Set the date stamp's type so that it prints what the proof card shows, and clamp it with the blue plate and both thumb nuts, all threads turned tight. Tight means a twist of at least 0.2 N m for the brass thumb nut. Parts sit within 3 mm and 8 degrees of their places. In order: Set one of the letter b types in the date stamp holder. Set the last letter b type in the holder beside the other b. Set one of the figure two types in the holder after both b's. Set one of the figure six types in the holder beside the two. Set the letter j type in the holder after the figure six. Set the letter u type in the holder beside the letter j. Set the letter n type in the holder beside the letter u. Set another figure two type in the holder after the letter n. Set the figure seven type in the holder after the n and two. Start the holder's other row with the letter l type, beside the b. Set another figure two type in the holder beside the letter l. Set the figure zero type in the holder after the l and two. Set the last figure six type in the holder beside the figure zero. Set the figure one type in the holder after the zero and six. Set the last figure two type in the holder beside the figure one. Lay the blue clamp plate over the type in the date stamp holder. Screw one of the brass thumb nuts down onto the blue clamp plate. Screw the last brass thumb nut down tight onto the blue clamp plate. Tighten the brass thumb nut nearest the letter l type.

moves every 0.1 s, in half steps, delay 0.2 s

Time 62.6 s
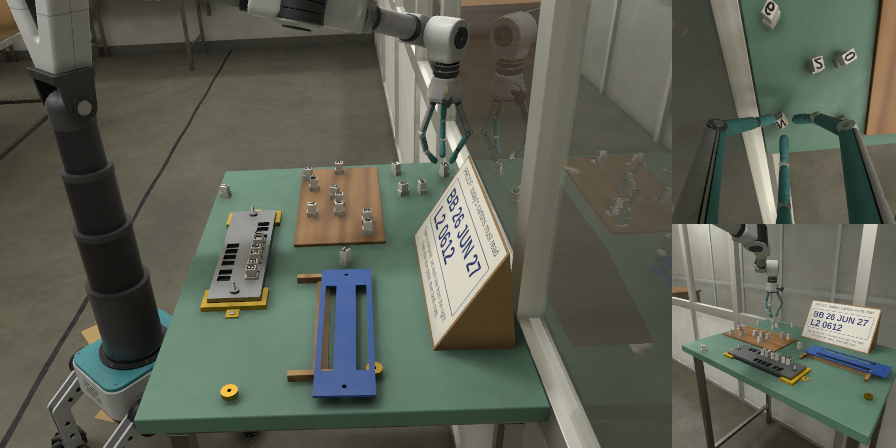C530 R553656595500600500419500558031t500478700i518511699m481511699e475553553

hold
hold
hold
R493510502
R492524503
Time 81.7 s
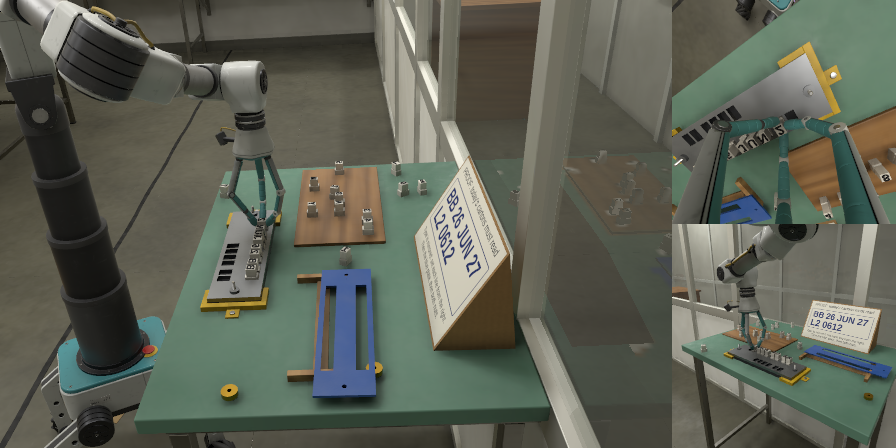C530 R450660532501600491586504551011t500486699i505503696m487507699e414552461

Rt499510497i498498499m511488495
Rt500503499i499500500m503496499
Rt500499500i501500500m499500500
Rt500499500i501501500m499500500
Rt500498500i502501500m499501500
Rt500498500i502501500m498501500
Rt500497500i503502500m497501500
Ri503502500
Ri507504502
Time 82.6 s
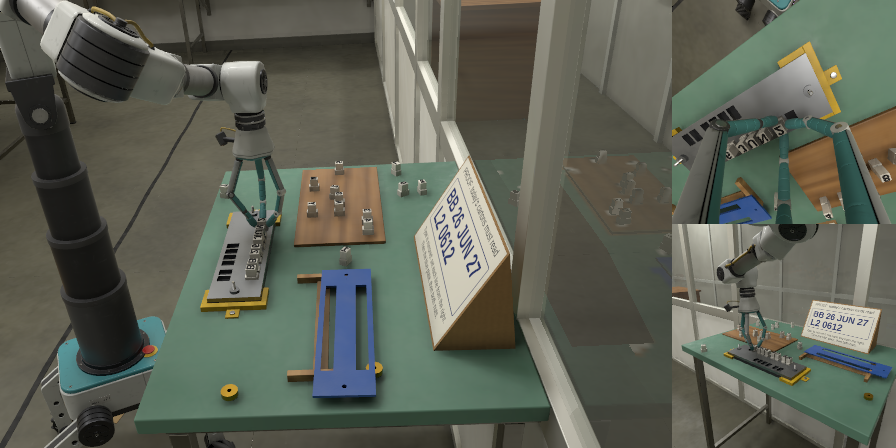C530 R450660532501600491586504551016t500483699i507504696m485509699e414552461

Ri507504503m499501500
R497492503i506503503
R497476503t500499500i504502501
R496460504t500498501i503501501m499501500
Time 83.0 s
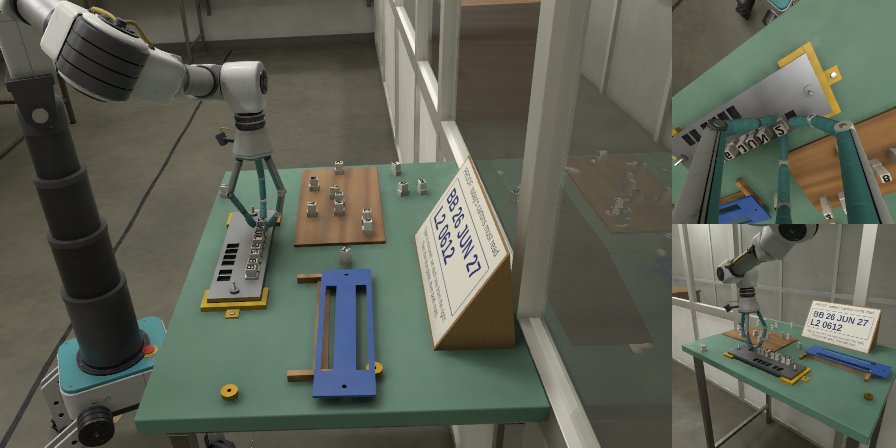C530 R450660532501600491586504551025t500480699i514508698m482510700e414552461

R488456519500504500500i502501500
R477464539503508500500t500499500e509492505
R461478568503512500500
R446488589504516498500
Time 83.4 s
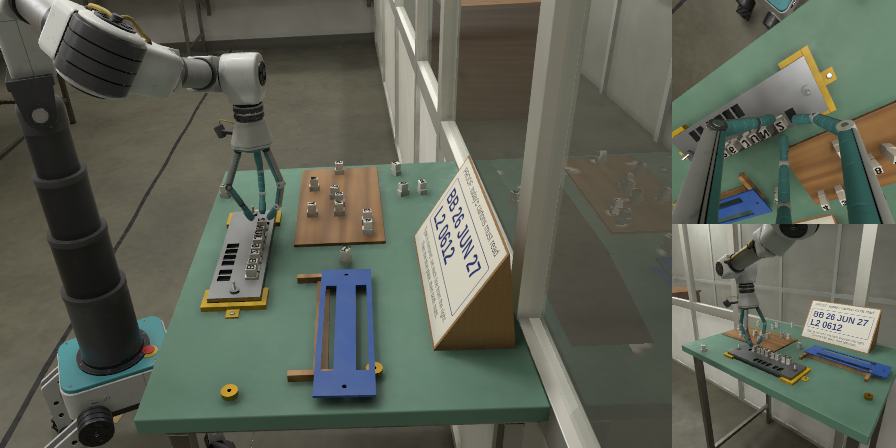C530 R449655533501600491586504550030t500478700i518510700m481511700e414551461

R434494611506520500500
R427496621507522498500
R424498627507524498500e543552571
R426498625507524498500
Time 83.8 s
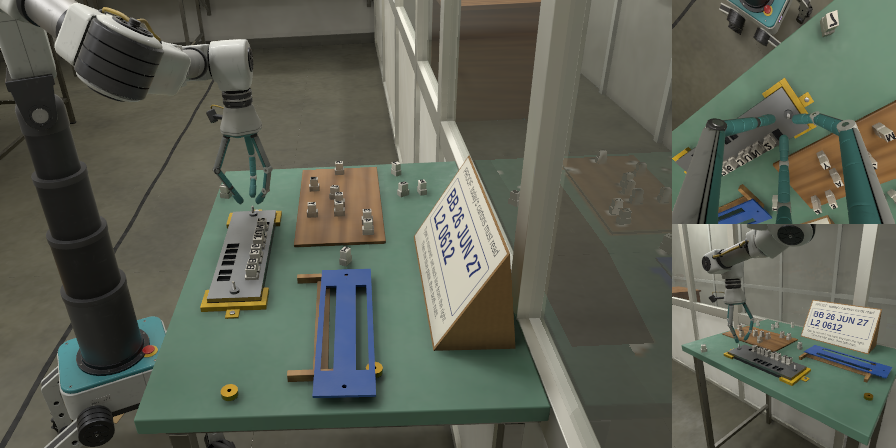C530 R441652547501600493591502542031t500478699i518511699m481511700e419555467

R431500617507522501500
R441506601507518501500
R454518575504514501500
R467528549503510500500
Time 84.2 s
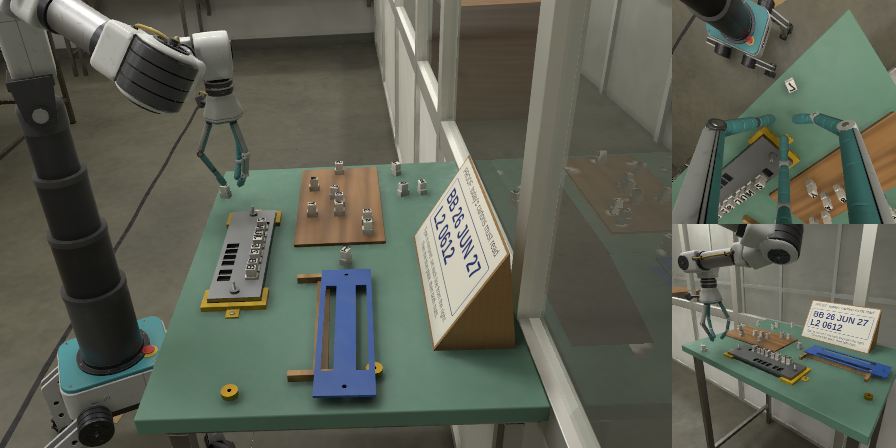C530 R430652567501600497595500530031t500478699i518511699m481511700e427565481

R482522525
hold
hold
hold
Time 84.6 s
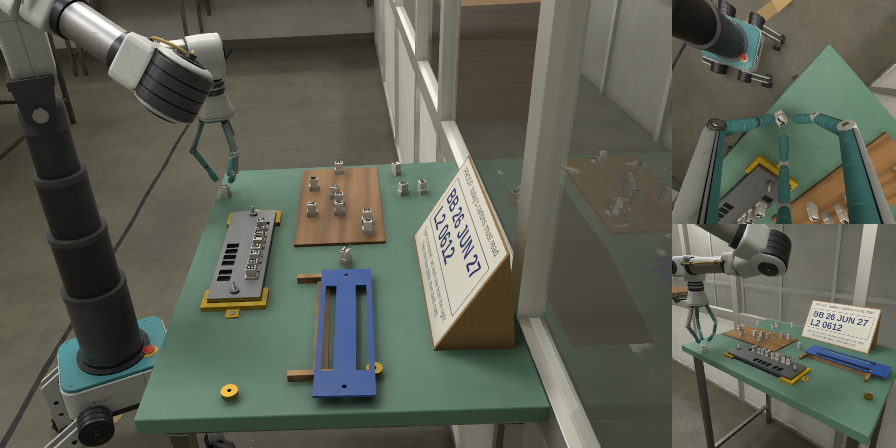C530 R422656580500600499598500522031t500478699i518511699m481511700e428573490

R499514501
R496526502500502500500
R496530502
R497522500501502499500t500502500i498499500m503498500
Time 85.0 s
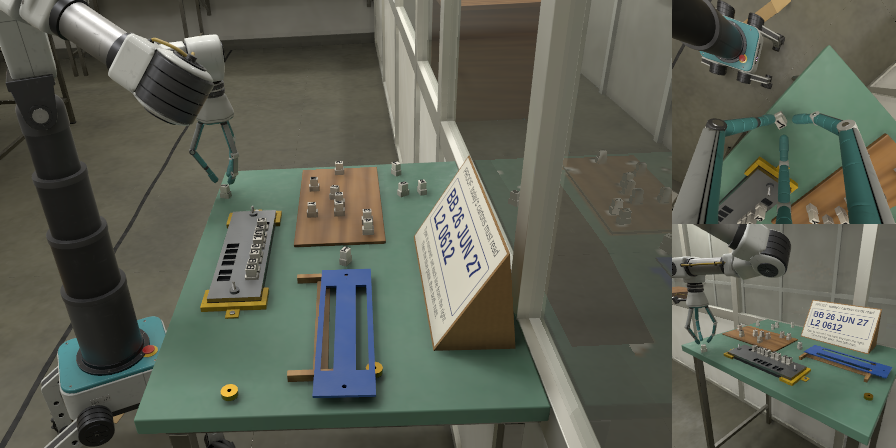C530 R422657580500600500598500522031t500478699i518511699m481511700e428573490

R497512500t500504500i496498500m504497500
R497506500t500504500m504497500
Rt500504500i496498500m505498500
Rt500504500i496498500m504498500
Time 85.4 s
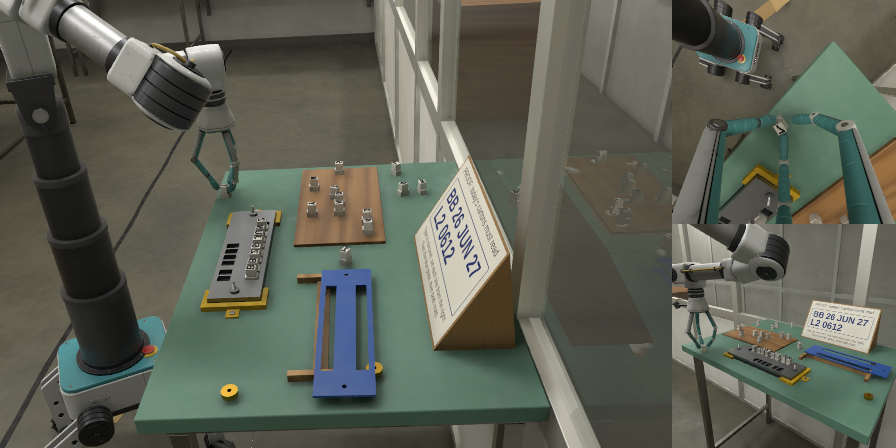C530 R422662580500600500598500521026t500480699i517510699m483509700e427575490

Rt500502499i498498499m503498498
Rt500507498i492495497m510493496
Rt500512496i486492494m516489493
R497496503t500514495i485492494m516488493
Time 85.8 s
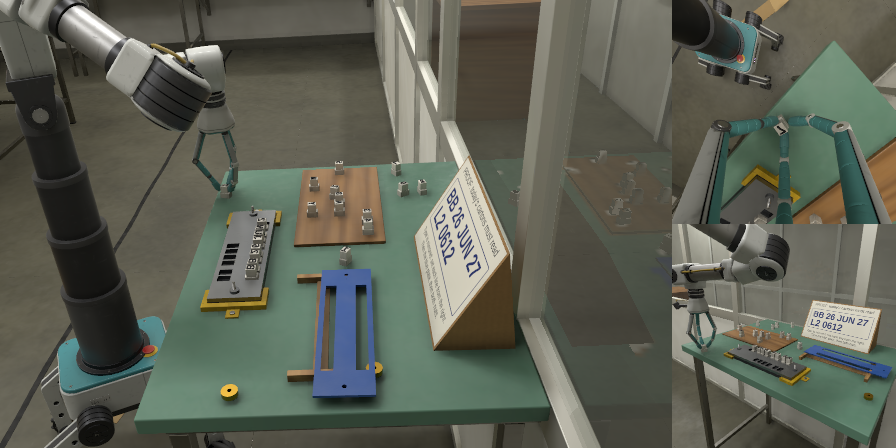C530 R422662580500600500598500521018t500484699i512507699m487508700e427575490

R497486503i490494495m514487493
R499470499t500508497i497498499m508490496
R508440486500498500500m508489496e508460477
R518418470499496501500e507440460
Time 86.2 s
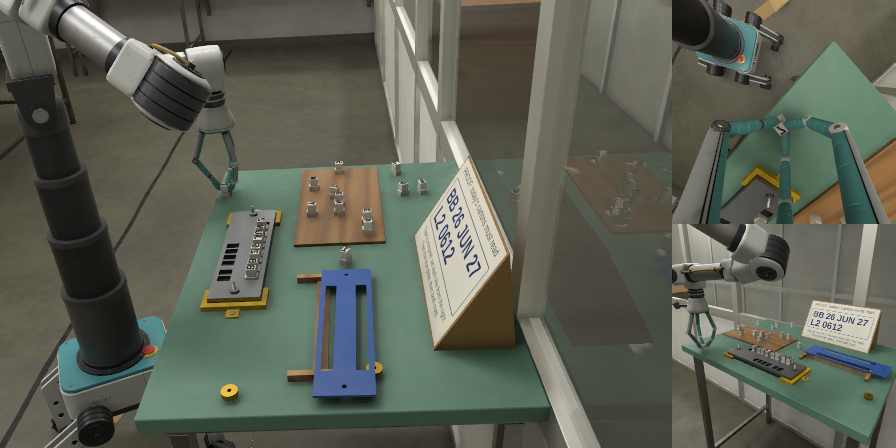C530 R422662580500600500598500521011t500485698i506504696m490509699e427575490

R534428444499492501500i496498498m508489496
R546456422497488500500
R558482404496484502500
R566492392496482502500m507488496
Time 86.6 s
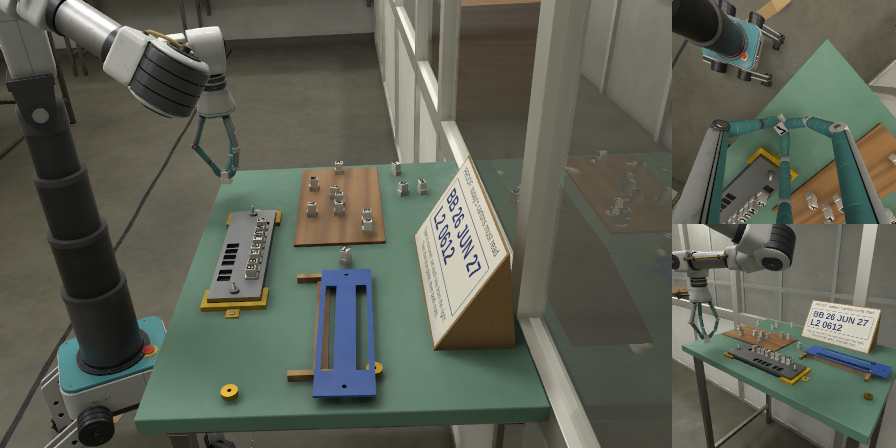C530 R425650575500600500597500523012t500484698i507504697m489508699e428567485

R572496386496482502500
R570498388497482500500
R565500396497484500500
R555502409497486500500
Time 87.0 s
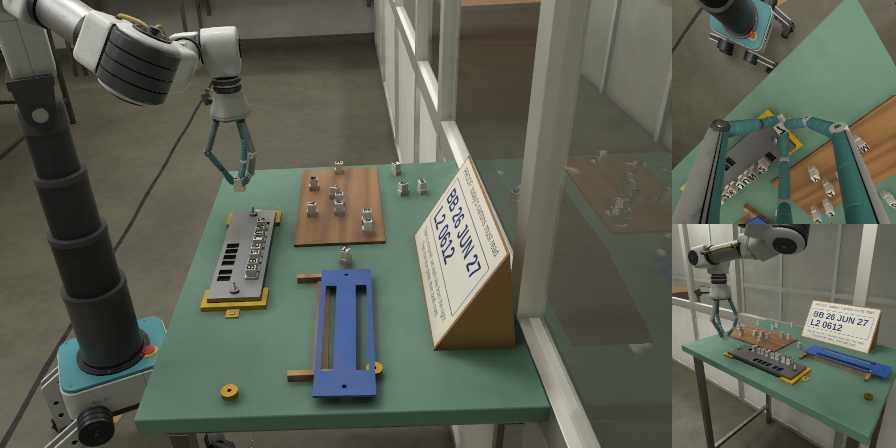C530 R437648557499600498594501533012t500484698i506503696m488507699e421557470

R542506432497488500500
R527512454t500510497i498498499m508488495
R514524477499496499500
R504532490
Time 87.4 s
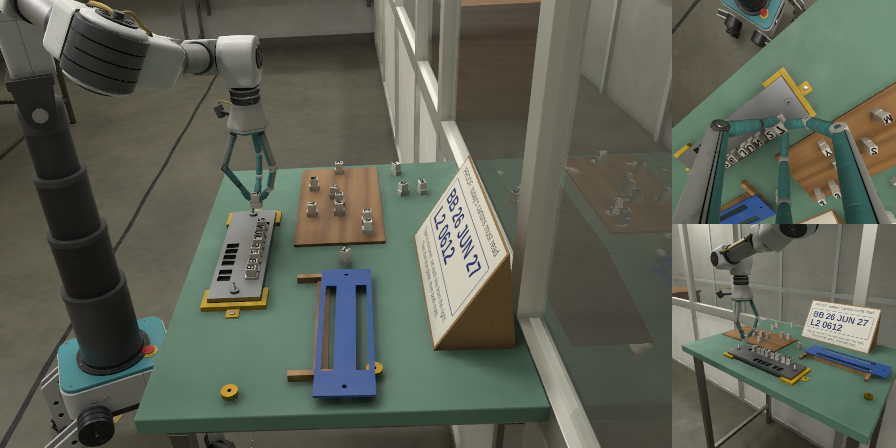C530 R448649540499600497591502541012t500484698i506503696m488507699e415550461

R499526499
R496514502
hold
hold
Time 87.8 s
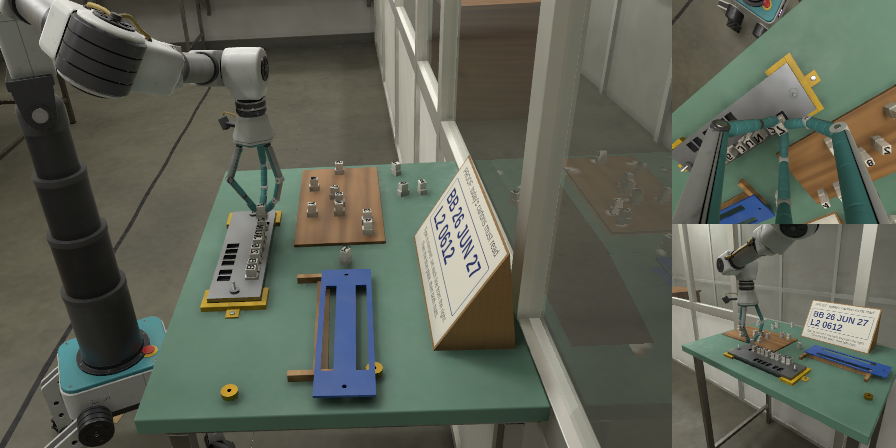C530 R450654536499600496590502543012t500484698i506503696m488507699e414551461

hold
R497500503499498499500
R499504504497496500500
R500508506496492502500i499499500e512502511
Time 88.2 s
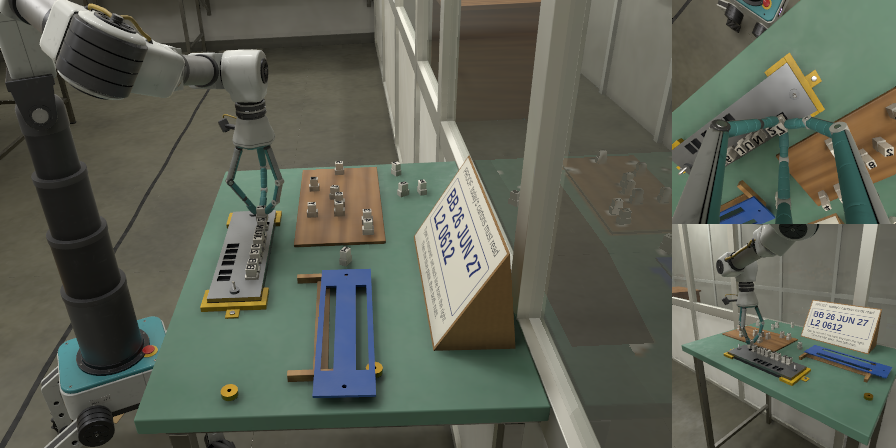C530 R450655536500600496590502543012t500484698i506503696m488507699e414551461

R500510506
R500510503
R497512500
R496512499
